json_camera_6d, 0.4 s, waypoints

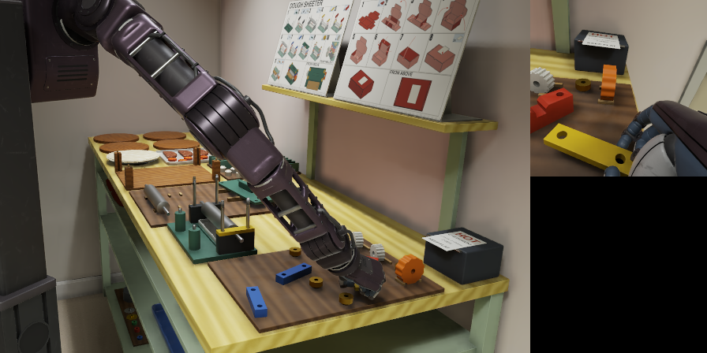R 184 218 988, -4 69 72, 100 2 4, 10, tips 15 23 90, 15 54 91, 5 37 58, -8 34 52, -17 33 47. Base. Camera 486, 3 -96 -26
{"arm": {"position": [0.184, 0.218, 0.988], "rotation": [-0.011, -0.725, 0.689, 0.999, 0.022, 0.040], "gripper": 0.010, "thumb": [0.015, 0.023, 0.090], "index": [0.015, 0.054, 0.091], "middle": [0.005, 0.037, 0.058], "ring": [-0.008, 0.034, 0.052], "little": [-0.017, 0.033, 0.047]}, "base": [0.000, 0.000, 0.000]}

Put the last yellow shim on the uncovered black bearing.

{"arm": {"position": [0.130, 0.163, 1.041], "rotation": [-0.147, -0.746, 0.650, 0.980, -0.023, 0.196], "gripper": 0.000, "thumb": [0.015, 0.029, 0.087], "index": [0.016, 0.046, 0.087], "middle": [0.005, 0.037, 0.054], "ring": [-0.008, 0.034, 0.050], "little": [-0.017, 0.033, 0.045]}, "base": [0.000, 0.000, 0.000]}
